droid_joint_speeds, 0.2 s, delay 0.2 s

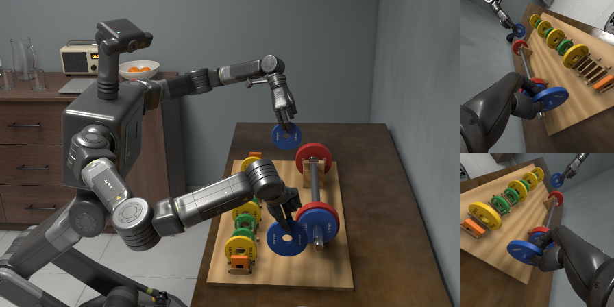R joints 81 54 -53 76 105 -81 -79, 588 -313 164, 34 1 -94, -1 100 0, 5, tips 16 38 124, 23 59 125, 7 58 125, -10 43 56, -22 42 51. L joints 86 60 -61 80 111 -77 -78, 571 327 175, 34 0 -94, -2 100 -1, 5, tips 17 -37 123, 24 -58 125, 7 -58 125, -10 -42 56, -22 -42 51. Torso joints 192. Base. Camera 615 -1563 951, -12 90 -42, 99 11 -3

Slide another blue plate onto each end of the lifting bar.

[0.19, -0.44, -0.06, -0.92, -0.12, -0.10, -0.48, 1.00, 0.000, 0.000, 0.000, 0.000, 0.000, 0.000, 0.000, 0.000, 0.000, 0.000, 0.000, 0.000, 0.000, 0.000, 0.000, 0.12, -0.49, -0.06, -1.05, -0.08, -0.15, -0.57, 1.00, -0.008, 0.001, 0.008, 0.000, 0.000, 0.000, 0.000, 0.000, 0.000, 0.000, 0.000, 0.000, 0.000, 0.000, 0.000, 0.000, 0.000, 0.000, 0.00]
